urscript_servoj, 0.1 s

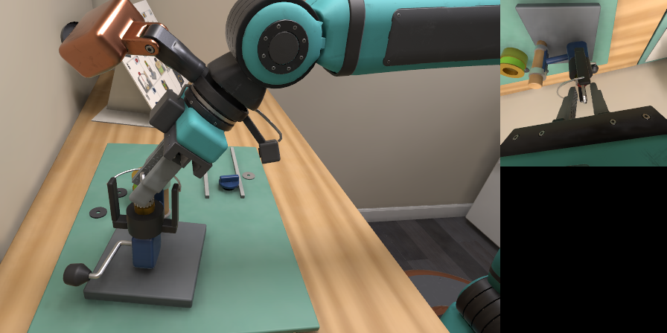R joints 19 5 92 0 47 0, 799 -253 167, 56 -19 -81, 33 94 0, 25. Base. Camera 881 82 408, -49 -70 -52, -85 51 11
servoj([0.3304, 0.0839, 1.6024, -0.0006, 0.8174, 0.0073])
rq_move(196)
set_base([0.000, 0.000, 0.0000])

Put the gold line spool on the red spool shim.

servoj([0.3379, 0.0851, 1.5399, 0.0058, 0.8794, -0.0025])
rq_move(189)
